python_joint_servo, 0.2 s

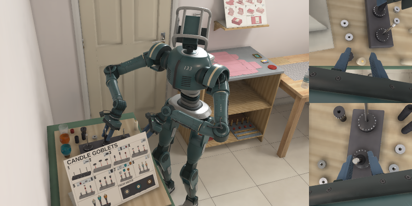R joints 70 35 -88 95 -135 73 73, 566 -157 948, 49 -7 -87, -12 -99 1, 35. L joints 57 37 -76 121 -140 68 43, 438 25 986, 46 -40 -79, -65 -76 1, 45. Torso joints 486. Base. Camera 1420 933 2115, -63 -54 -56, -67 75 3
right.servo_j([1.230, 0.613, -1.528, 1.650, -2.363, 1.272, 1.282])
right.gripper.move(0.035)
left.servo_j([0.995, 0.642, -1.334, 2.115, -2.445, 1.184, 0.747])
left.gripper.move(0.045)
torso.move(0.486)
base.move(0.000, 0.000, 0.000)

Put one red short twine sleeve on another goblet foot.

right.servo_j([1.306, 0.627, -1.523, 1.693, -2.301, 1.329, 1.274])
left.servo_j([0.997, 0.643, -1.333, 2.117, -2.443, 1.187, 0.747])
torso.move(0.485)
